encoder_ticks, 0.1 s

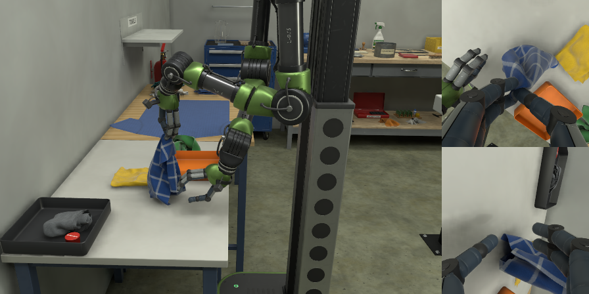R joints -76 8 62 -20 -74 76, 330 157 74, 85 -1 -53, 52 17 84, 44, tips 0 -31 145, 12 30 147, -12 30 147. L joints -18 -14 123 22 -75 147, 393 78 243, 0 0 -100, 61 -79 0, 0, tips 0 6 146, 12 -5 148, -12 -3 147. Torso joints 824. Base. Camera 221 1305 686, 0 -93 -37, -100 -1 1
1181,2143,2756,1816,1208,2915,44,0,-31,145,12,30,147,-12,30,147,1841,1890,3442,2296,1194,3718,0,0,6,146,12,-5,148,-12,-3,147,824,0,0,2048

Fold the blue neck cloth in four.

1181,2143,2756,1816,1208,2915,44,0,-31,145,12,30,147,-12,30,147,1862,1904,3431,2358,1146,3613,0,0,-16,133,12,16,137,-12,14,138,824,0,0,2048
